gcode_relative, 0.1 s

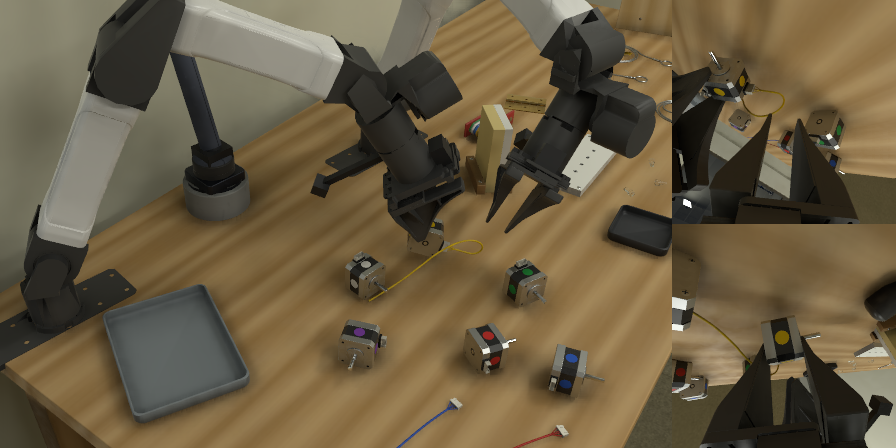R 303 119 58, 32 42 -85, -69 71 9, 35. L 385 194 72, -6 -62 -78, 85 39 -37, 26. Camera 792 -503 651, -58 55 -60, 69 72 0

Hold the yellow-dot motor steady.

T1 G91 G1 X-1.6 Y1.3 Z-1.7 A-1.3 B-1.1 C-8.2 S25.2
T2 G91 G1 X4.5 Y-0.3 Z1.1 A1.2 B2.5 C5.0 S25.8
